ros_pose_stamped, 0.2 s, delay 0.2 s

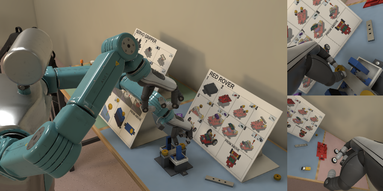R 520 -248 423, 0 0 -100, 100 0 0, 19, tips 17 23 106, 17 71 107, 6 43 74. L 658 61 78, 0 0 -100, -100 -8 0, 7, tips 22 -32 124, 15 -63 125, 7 -45 63. Base. Camera 370 -1068 928, 11 87 -48, 99 -13 -2
right_pose: {position: {x: 0.5199, y: -0.2484, z: 0.4230}, orientation: {x: 0.706, y: 0.708, z: -0.001, w: 0.000}}
right_gripper: {position: 0.0191}
right_thumb: {thumb_x: 0.0165, thumb_y: 0.0229, thumb_z: 0.1061}
right_index: {index_x: 0.0168, index_y: 0.0709, index_z: 0.1073}
right_middle: {middle_x: 0.0065, middle_y: 0.0432, middle_z: 0.0742}
left_pose: {position: {x: 0.6575, y: 0.0608, z: 0.0775}, orientation: {x: -0.735, y: 0.678, z: 0.000, w: 0.003}}
left_gripper: {position: 0.0071}
left_thumb: {thumb_x: 0.0222, thumb_y: -0.0318, thumb_z: 0.1237}
left_index: {index_x: 0.0152, index_y: -0.0628, index_z: 0.1248}
left_middle: {middle_x: 0.0068, middle_y: -0.0451, middle_z: 0.0629}
base: {forward: 0.0000, left: 0.0000, turn_left: 0.000}

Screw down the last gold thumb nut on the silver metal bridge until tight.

right_pose: {position: {x: 0.5202, y: -0.2488, z: 0.4228}, orientation: {x: 0.706, y: 0.708, z: -0.001, w: 0.000}}
left_pose: {position: {x: 0.6585, y: 0.0584, z: 0.0785}, orientation: {x: -0.704, y: 0.710, z: -0.001, w: -0.002}}
left_gripper: {position: 0.0000}
left_thumb: {thumb_x: 0.0172, thumb_y: -0.0658, thumb_z: 0.1077}
left_index: {index_x: 0.0222, index_y: -0.0287, index_z: 0.1072}
left_middle: {middle_x: 0.0067, middle_y: -0.0445, middle_z: 0.0633}
base: {forward: 0.0000, left: -0.0001, turn_left: 0.000}
